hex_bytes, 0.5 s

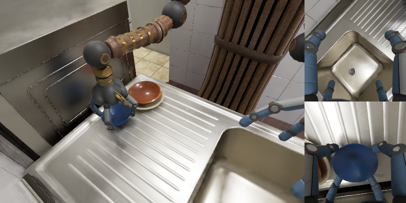R -179 551 460, 0 100 0, -100 0 4, 119, tips 0 -71 179, 69 0 179, 0 68 179, -69 0 179. L 282 351 163, -50 84 -20, -71 -26 66, 195, tips 0 110 179, 110 0 179, 0 -110 179, -110 0 179. Camera 593, -3 73 69, 100 4 0

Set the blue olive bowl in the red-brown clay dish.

80080578180080080079E8008237F57F57FC7F78008067F67F77FE7F6800800800800800800000800800800800800800800800800800800800
